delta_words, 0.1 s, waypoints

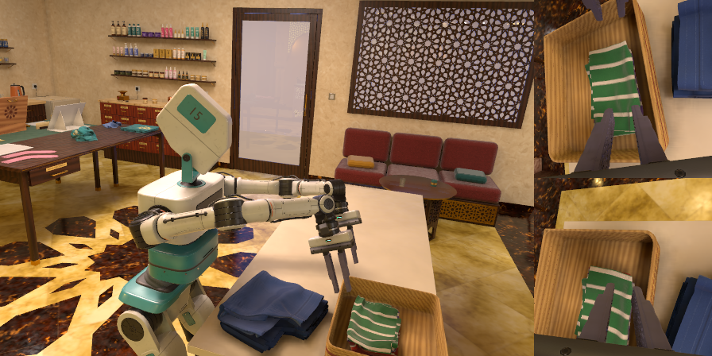R 262 660 1019, 27 90 -35, -87 38 30, 26. L 320 658 1184, 22 86 -47, -87 39 30, 26. Base. Camera 857, 1 30 95, 100 -5 0

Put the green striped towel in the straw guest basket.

R left 45 up 37 away 15 tipright 1 L left 44 up 37 away 15 tipnear 1 tipright 1 B500500500
